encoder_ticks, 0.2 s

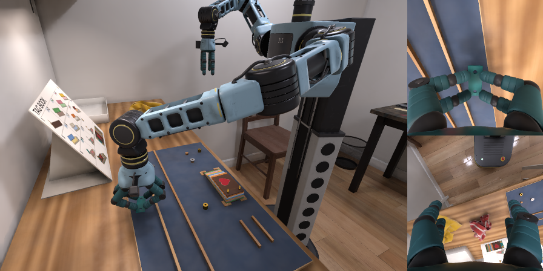R joints -14 136 29 129 -49 70 139, 354 -210 294, 0 0 -100, 0 100 0, 112, tips 19 -66 131, 19 66 131, -19 66 131, -19 -66 131. L joints 75 43 -95 54 -91 72 20, 573 372 33, 0 0 -100, 99 14 0, 11, tips 19 14 108, 19 -14 109, -19 -14 109, -19 14 108. Torso joints 722. Base. Camera 454 801 440, -8 -90 -43, -100 8 2
1887,3590,2380,3519,1486,2840,3635,112,19,-66,131,19,66,131,-19,66,131,-19,-66,131,2902,2535,971,2664,1017,2862,2272,11,19,14,108,19,-14,109,-19,-14,109,-19,14,108,722,0,0,2048

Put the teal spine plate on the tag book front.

1887,3591,2380,3519,1486,2839,3635,112,19,-66,131,19,66,131,-19,66,131,-19,-66,131,2940,2694,935,2945,993,2861,2221,0,19,11,106,19,-7,105,-19,-7,105,-19,8,105,722,0,0,2048
